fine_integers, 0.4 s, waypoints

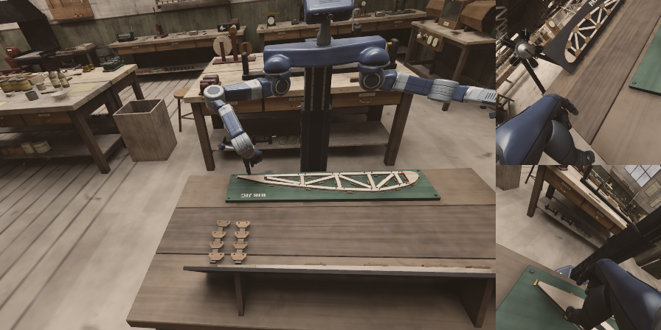R 335 -340 84, 0 0 -100, -99 16 0, 26, tips 15 18 124, 15 76 125, 7 43 74, -10 42 64, -22 40 58. L 463 614 141, 0 0 -100, -89 45 0, 48, tips 15 -4 124, 15 -90 125, 6 -44 74, -10 -40 66, -21 -39 60. Base. Camera 1307 -181 807, -80 -14 -58, -10 99 -10
33502,-33985,8431,20300,-23932,11,2633,1490,1809,12417,1508,7577,12536,663,4306,7390,-1029,4177,6421,-2188,3972,5815,46325,61425,14117,16399,-26785,17,4820,1491,-368,12429,1478,-9013,12541,638,-4363,7432,-1002,-4027,6609,-2122,-3936,5958,0,0,0

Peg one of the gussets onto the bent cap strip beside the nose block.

33564,-34016,8933,20271,-23949,-24,2657,1506,1764,12423,1509,7498,12538,665,4345,7327,-1029,4076,6511,-2138,3869,5965,46346,61402,14030,16389,-26794,6,4844,1485,-337,12426,1481,-9034,12539,640,-4379,7373,-1008,-4022,6590,-2092,-3940,5965,0,0,0
